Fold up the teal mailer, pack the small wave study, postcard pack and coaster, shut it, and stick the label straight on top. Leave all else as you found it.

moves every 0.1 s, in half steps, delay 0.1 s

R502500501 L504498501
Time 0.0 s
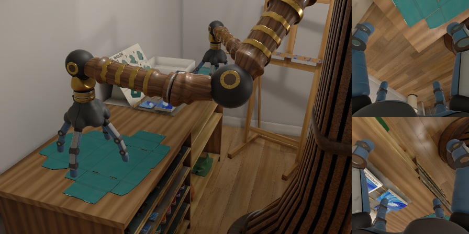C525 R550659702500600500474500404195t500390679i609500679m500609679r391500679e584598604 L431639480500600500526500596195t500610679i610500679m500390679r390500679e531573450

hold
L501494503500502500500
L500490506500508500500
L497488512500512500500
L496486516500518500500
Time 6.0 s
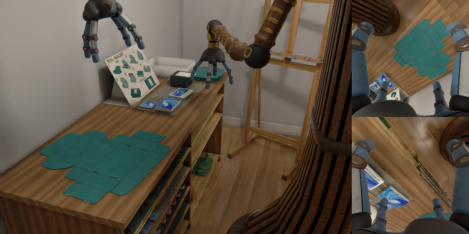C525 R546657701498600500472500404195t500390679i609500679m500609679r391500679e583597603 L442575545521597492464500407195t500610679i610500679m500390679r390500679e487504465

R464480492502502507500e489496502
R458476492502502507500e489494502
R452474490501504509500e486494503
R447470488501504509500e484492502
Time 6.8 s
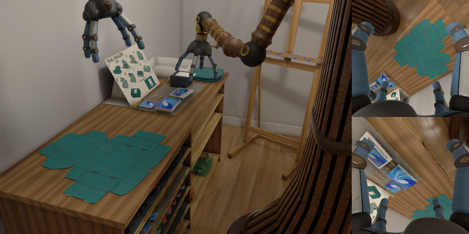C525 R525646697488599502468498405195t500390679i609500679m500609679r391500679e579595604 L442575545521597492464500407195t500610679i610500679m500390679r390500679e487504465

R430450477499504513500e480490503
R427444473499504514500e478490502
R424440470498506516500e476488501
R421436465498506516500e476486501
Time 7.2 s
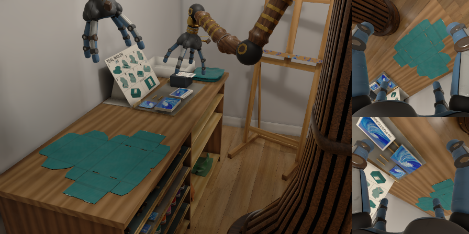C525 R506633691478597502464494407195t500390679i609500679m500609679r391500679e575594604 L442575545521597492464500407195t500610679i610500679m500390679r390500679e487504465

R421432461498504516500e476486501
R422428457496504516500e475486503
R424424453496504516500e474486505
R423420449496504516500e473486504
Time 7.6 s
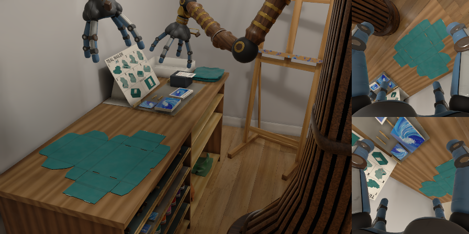C525 R488618682468595501461488409195t500390679i609500679m500609679r391500679e570591604 L442575545521597492464500407195t500610679i610500679m500390679r390500679e487504465

R425418445493504517500e473484504
R429416440493504517500e473484504
R433412435493502517500e474484505
R437410430492502516500e474482505
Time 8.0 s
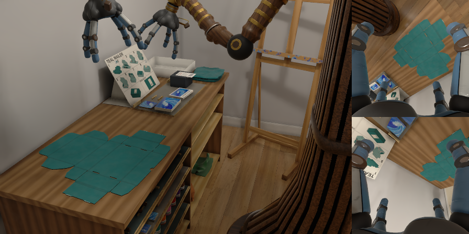C525 R471600669457590499460480411195t500390679i609500679m500609679r391500679e565588604 L442575545521597492464500407195t500610679i610500679m500390679r390500679e487504465

R441408425492502516500e474482505
R445408421492500516500e474482505
R452410419490500513500e474482507
R457414417490498513500e474482511
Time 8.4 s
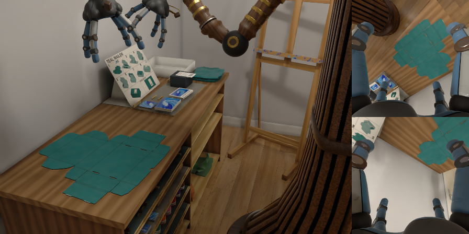C525 R459582654449586496461472412195t500390679i609500679m500609679r391500679e560585605 L442575545521597492464500407195t500610679i610500679m500390679r390500679e487504465

R463422419491496512500e475484514
R469432421492494510500e476484518
R473446427493490506500e480484524
R475464437497486503500e483486532
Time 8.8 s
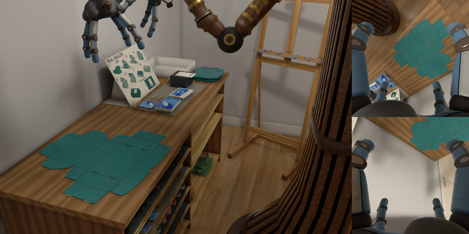C525 R449564633443581489465464413195t500390679i609500679m500609679r391500679e555581608 L442575545521597492464500407195t500610679i610500679m500390679r390500679e487504465

R478484446497482501500e487490540
R482504459496478499500e490494548
R486518471498478495500e493494551
R491528479498478493500e497494552
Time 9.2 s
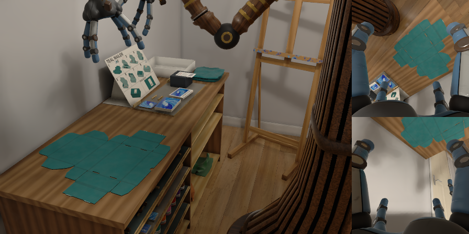C525 R443562621446582481476464410195t500390679i609500679m500609679r391500679e553579615 L442575545521597492464500407195t500610679i610500679m500390679r390500679e487504465

R495532485498480493500e499494553
R498532493498480493500e498494555
R501528498497482492500e498492555
R504522501497484492500e495488556
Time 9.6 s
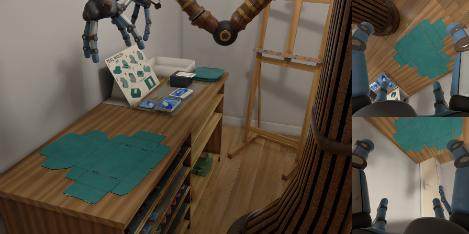C525 R442569617454585474488465407195t500390679i609500679m500609679r391500679e552578627 L442575545521597492464500407195t500610679i610500679m500390679r390500679e488504465

R505514504497484492500e495482558
R505504509496486494500e494478560
R506496511496488494500e493474562
R508488512498488495500e490470563
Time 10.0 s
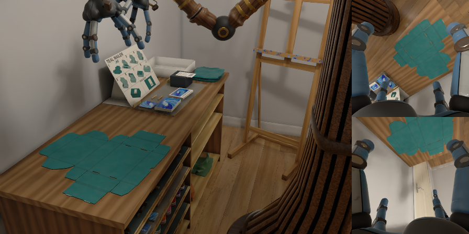C525 R443571618462587469495464407195t500390679i609500679m500609679r391500679e552575639 L442575545521597492464500407195t500610679i610500679m500390679r390500679e488504465

R509480510498490495500e487464566
R508472507498490495500e486456568
R509468504500492494500e485450567
R513468501500492494500e485446565
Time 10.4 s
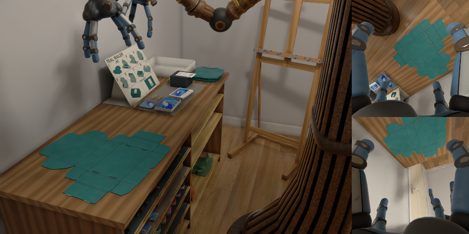C525 R444567619468588466500464407195t500390679i609500679m500609679r391500679e550569652 L442575545521597492464500407195t500610679i610500679m500390679r390500679e488504465

R516470498503494493500e486444563
R517472496504496491500e486440559
R520478497504496491500e487440555
R523484501504498489500e490440552
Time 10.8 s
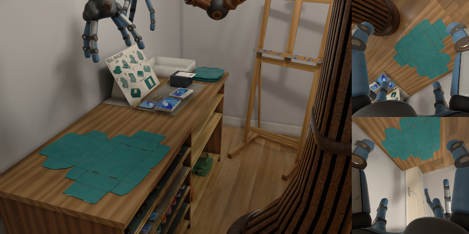C525 R447562618475591468501467406195t500390679i609500679m500609679r391500679e548557666 L442575545521597492464500407195t500610679i610500679m500390679r390500679e488504464

R524490505505500487500e492440548
R526496510505502487500e495442545
R529502514505502487500e498446542
R531504519506504485500e499444540
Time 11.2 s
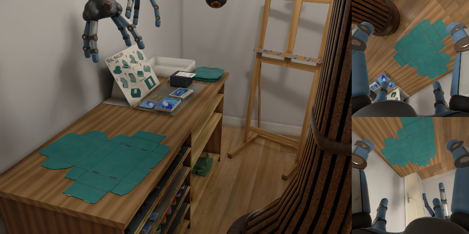C525 R453561619483595473498472404195t500390679i609500679m500609679r391500679e547545677 L442575545521597492464500407195t500610679i610500679m500390679r390500679e488504465

R532508523507506483500e501446537
R533512526507506483500e503448536
R534514528508506484500e505452532
R534514533508508484500e507454531
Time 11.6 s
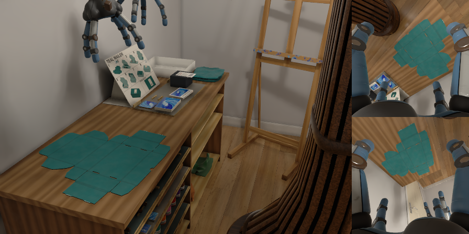C525 R460564624493597479490478403195t500390679i609500679m500609679r391500679e549535687 L442575545521597492464500407195t500610679i610500679m500390679r390500679e488504464

R536514534506508485500e508456529
R536516534506508485500e508462524
R534516535506510485500e506462522
R532514534508510486500e505462519
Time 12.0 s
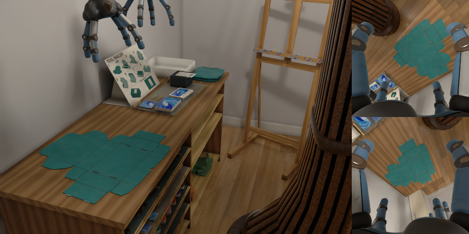C525 R467568632503599484482485403195t500390679i609500679m500609679r391500679e552526694 L442575545521597492464500407195t500610679i610500679m500390679r390500679e488504464

R532512534508510486500e506464517
R533512530505508487500e505466515
R531512531504508489500e506472513
R528510528504508489500e505474510 L503498499
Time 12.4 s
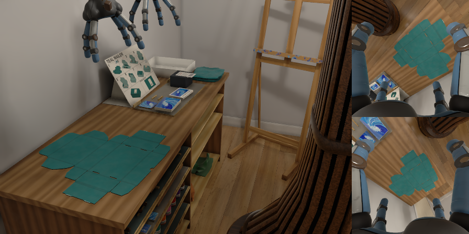C525 R474571639512599488473492404195t500390679i609500679m500609679r391500679e555518699 L442575545521597492464500407195t500610679i610500679m500390679r390500679e488504465

R525508525504508489500e503478508
R523506524506508491500e500482504
R521506519505506493500e502484505
R518504515502504494500e499488502
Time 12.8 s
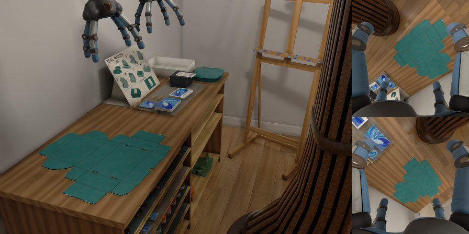C525 R479574645518598491467497406195t500390679i609500679m500609679r391500679e558513703 L442574545521597492464500407195t500610679i610500679m500390679r390500679e488504465

R515502512502504494500e498494499
R512502509501504496500e496492499
R509502506
hold
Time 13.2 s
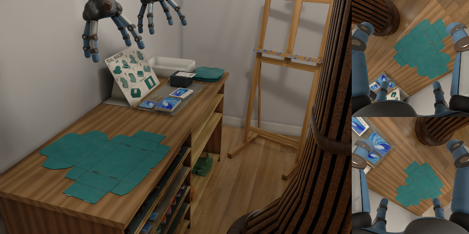C525 R481575648521597491464499407195t500390679i609500679m500609679r391500679e559511704 L442575545521597492464500407195t500610679i610500679m500390679r390500679e488504465

R504498500501500498500
hold
hold
hold
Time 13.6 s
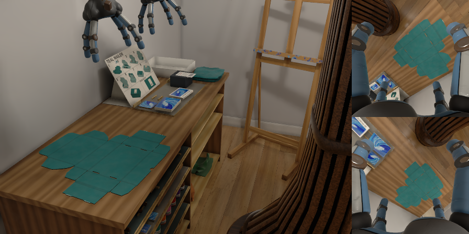C525 R482575648522597492464500407195t500390679i609500679m500609679r391500679e559510704 L442575545521597492464500407195t500610679i610500679m500390679r390500679e488504465

hold
R504498500
hold
R504498500
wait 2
Rt500502500i499500500m500499500r501500500
Rt500507500i493500500m500493500r507500500
Rt500512500i488500500m500488500r512500500
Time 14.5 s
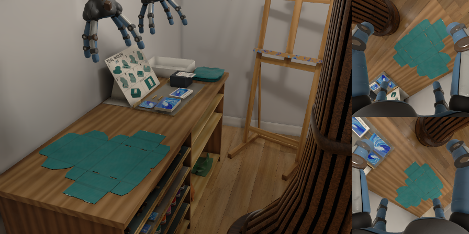C525 R482575648521597492464500407195t500391679i609500679m500609679r391500679e559510704 L442574545521597492464500407195t500610679i610500679m500390679r390500679e488504465

Rt500511500i489500500m500489500r511500500
Rt500508500i489500500m500489500r511500500
Rt500505500i489500500m500489500r511500500
Rt500504500i489500500m500489500r511500500
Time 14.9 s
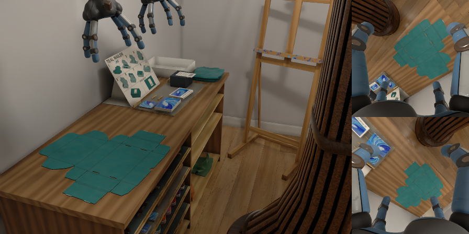C525 R482575648521597492464500407172t500404679i596500679m500596679r404500679e559510704 L442575545521597492464500407195t500610679i610500679m500390679r390500679e488504465

Rt500506500i489500500m500489500r511500500
Rt500507500i489500500m500489500r511500500
Rt500508500i489500500m500489500r511500500
Rt500508500i489500500m500489500r511500500
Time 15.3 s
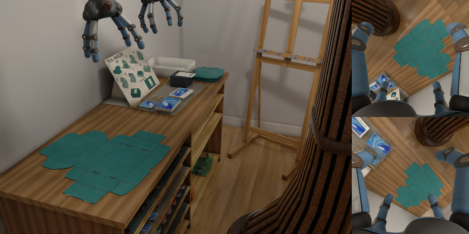C525 R482575648521597492464500407152t500411679i582500679m500582679r418500679e559510704 L442575545521597492464500407195t500610679i610500679m500390679r390500679e488504465

Rt500509500i496500500m500496500r504500500
Rt500509500i496500500m500496500r504500500
Rt500509500i496500500m500496500r504500500
Rt500498500i498500500m500498500r502500500
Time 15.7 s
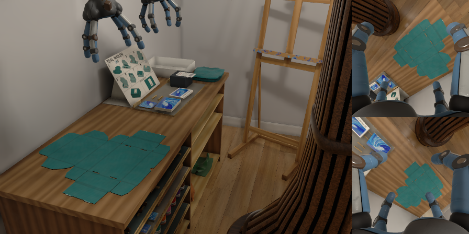C525 R482575648521597492464500407132t500422679i574500679m500574679r426500679e559510704 L442575545521597492464500407195t500610679i610500679m500390679r390500679e488504465

Rt500508499i483500498m500483498r517500498
Rt500503500i498500500m500498500r502500500
Ri501500500m500501500r499500500
Rt500502500i506500500m500506500r494500500
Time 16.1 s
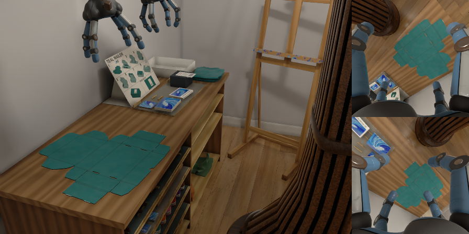C525 R482575648521597492464500407115t500429679i563500678m500563678r437500678e559510704 L442574545521597492464500407195t500610679i610500679m500390679r390500679e488504465

Ri503500500m500503500r497500500
hold
Ri501500500m500501500r499500500
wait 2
B500502500
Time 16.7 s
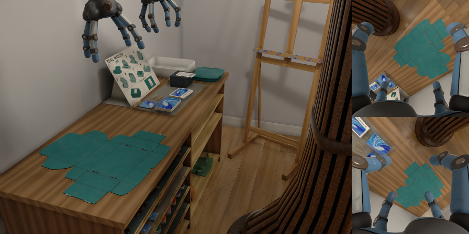C525 R482575648521597492464500407119t500431679i569500679m500570679r430500679e559510704 L442575545521597492464500407195t500610679i610500679m500390679r390500679e488504465

B501509498
B503520495
R501496492 B506532492
R499496487502500501500 B507542489
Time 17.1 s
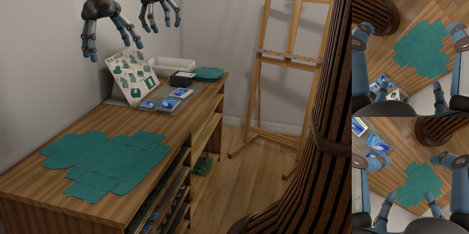C525 R481575645521597491463499407120t500430679i570500679m500570679r430500679e559510701 L441574543521597491463499407195t500610679i610500679m500390679r390500679e485504462

B508550488
B509555487
R503498499 B510557486
B510557486
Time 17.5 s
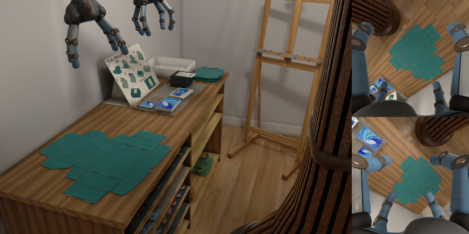C525 R475574628521597491460500409120t500431679i570500679m500570679r430500679e554510684 L430575528521597491460500409195t500610679i610500679m500390679r390500679e473504447

B509554486
B508548488
B507540490
B505531493
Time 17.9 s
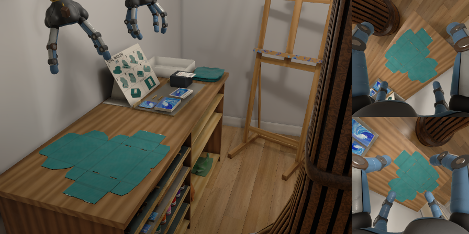C525 R468574614520597490456500410120t500431679i570500679m500570679r430500679e550510666 L419575515520597490456500410195t500610679i610500679m500390679r390500679e459504433

B503520495
hold
hold
hold
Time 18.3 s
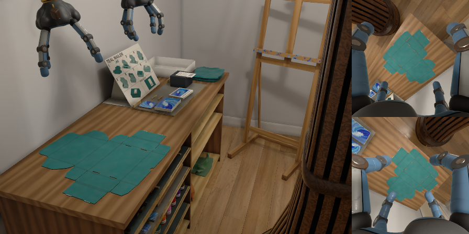C525 R465574609520597490455501411120t500431679i570500679m500570679r430500679e548510659 L416575511520597490455500411195t500610679i610500679m500390679r390500679e453504427

hold
hold
hold
hold
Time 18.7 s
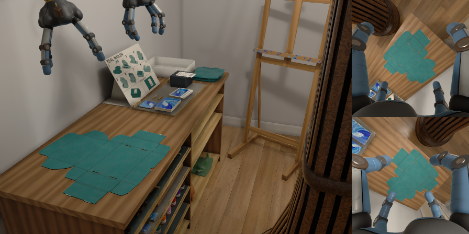C525 R466575611520597490455500411120t500431679i570500679m500570679r430500679e548510659 L416574513520597490455500411195t500610679i610500679m500390679r390500679e453504427

hold
hold
hold
hold
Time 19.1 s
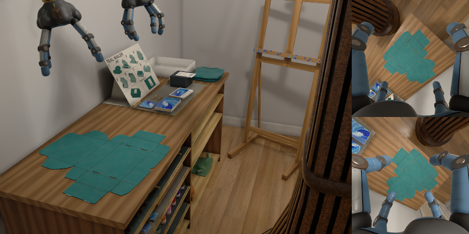C525 R466574610520597490455500411120t500431679i570500679m500570679r430500679e548510659 L416575512520597490455500411195t500610679i610500679m500390679r390500679e453504427

R503504499 L503504499
R501512496e491514494 L501512498e498516510
R501520496e491526494 L501522498e498526510
R503528499e491534494 L503530499e498534510
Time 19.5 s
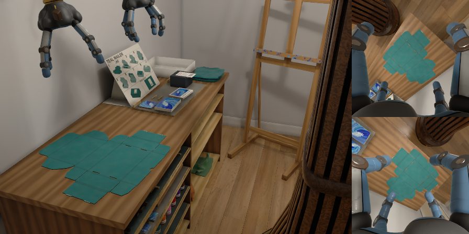C525 R466577610520597490455500411120t500431679i570500679m500570679r430500679e548511659 L416577512520597490455500411195t500610679i610500679m500390679r390500679e453505427

R502536501e493538495 L503536499e498538510
R503546499e493544495 L504544500e498546510
R503550499e493550495 L503548499e498550510
R503546499e493548495 L503546499e498550510
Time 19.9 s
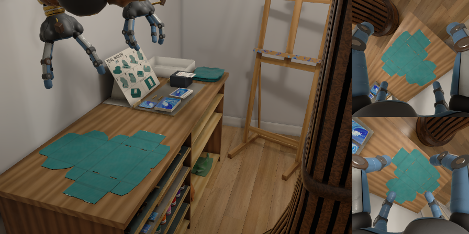C525 R466586610520597490455500411120t500431679i570500679m500570679r430500679e548520659 L416586512520597490455500411195t500610679i610500679m500390679r390500679e453513427

R503542499e493546495 L503544499e498548510
R503540497e493544495 L503542499e498546510
R503540497e493544495 L503540497e498544510
R503538499e493542495 L503536499e498542510
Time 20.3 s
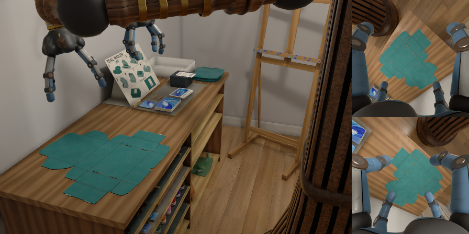C525 R466596610520597490455500411120t500431679i570500679m500570679r430500679e548530658 L416596512520597490455500411195t500610679i610500679m500390679r390500679e453523427

R503536499e493540495 L503534499e498540510
R503534499e493538495 L503534499e498538510
R503534499e493538495 L503536499e498538510
R503532499e493536495 L503532499e498536510
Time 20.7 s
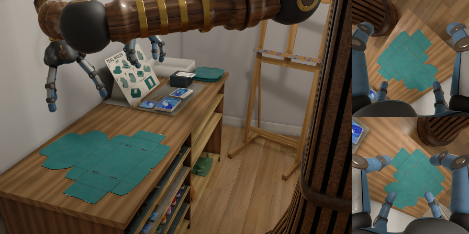C525 R466604610520597490455500411120t500431679i570500679m500570679r430500679e548538658 L416604512520597490455500411195t500610679i610500679m500390679r390500679e453532427

R503530499e493532495 L503528499e496536509
R503534499e493536495 L503534499e498538510
R503534499e493538495 L503536499e498536510
R503534499e493536495 L503534499e498536510
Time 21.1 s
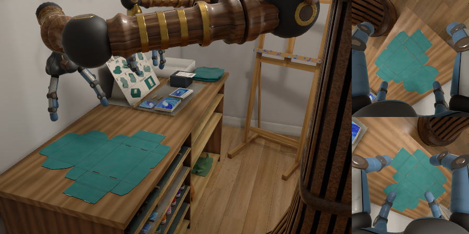C525 R466612610520597490455500411120t500431679i570500679m500570679r430500679e548546658 L416612512520597490455500411195t500610679i610500679m500390679r390500679e453540427

R503530499e493534495 L503530499e498536510
R503528499e493532495 L503528499e498532510
R503526499e493530497 L503526499e498530510
R503532499e493534497 L503530499e498536510
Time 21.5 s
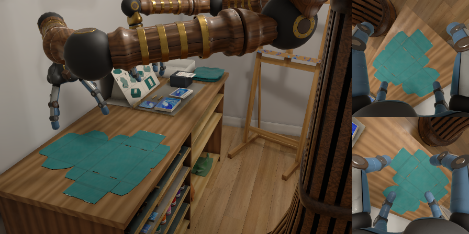C525 R466619610520597490455500411120t500431679i570500679m500570679r430500679e548553658 L416619512520597490455500411195t500610679i610500679m500390679r390500679e453546427

R502536501e493540495 L503536499e498542510
R502534501e493538495 L503534499e498538510
R503532499e493536495 L503532499e498536510
R503530499e493532495 L503528499e497534507
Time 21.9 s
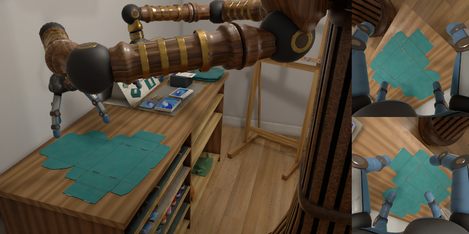C525 R466626610520597490455500411120t500431679i570500679m500570679r430500679e548561658 L416626512520597490455500411195t500610679i610500679m500390679r390500679e453554427

R503532499e493536495 L503532499e496538509
R503536499e493540495 L503538499e498540510
R501532498e493536495 L503534499e498538510
R501528498e493532495 L501528498e497534507
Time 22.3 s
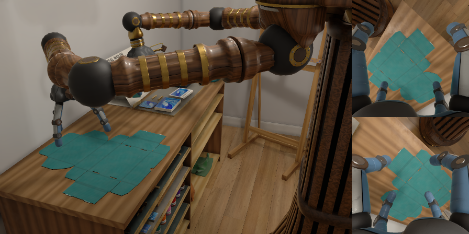C525 R466634610520597490455500411120t500431679i570500679m500570679r430500679e548568658 L416634512520597490455500411195t500610679i610500679m500390679r390500679e453562427

R503524499e493532497 L503524499e496532509
R503518499e493526497 L503516499e496526509
R503508499 L503506499
R503500499 L503500499
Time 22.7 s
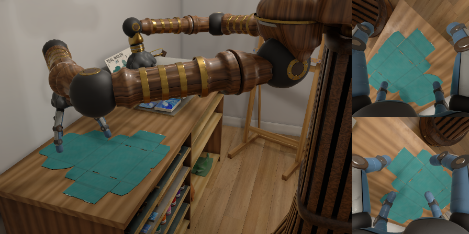C525 R466639610520597490455500411120t500431679i570500679m500570679r430500679e548574659 L416639512520597490455500411195t500610679i610500679m500390679r390500679e453568427

hold
hold
hold
R472528495497500507500 L490526531507500503500
